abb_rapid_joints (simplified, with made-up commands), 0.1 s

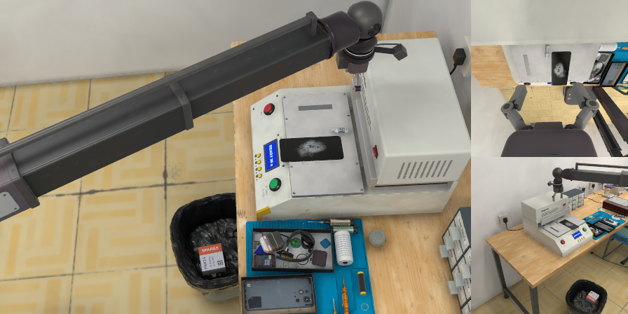R joints 63 284 284 0 -90 25, 523 -933 1072, 0 1 -100, -100 -3 0, 70. Torso joints 767. Camera -315 -688 2067, 55 2 -84, -3 -100 -5
MoveAbsJ [63.1,283.5,283.5,0.0,-90.3,25.0], v10, fine, tool0;
g_MoveTo 69.8;
Set_torso [767.5];

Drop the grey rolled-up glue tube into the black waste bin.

Set_torso [739.6];
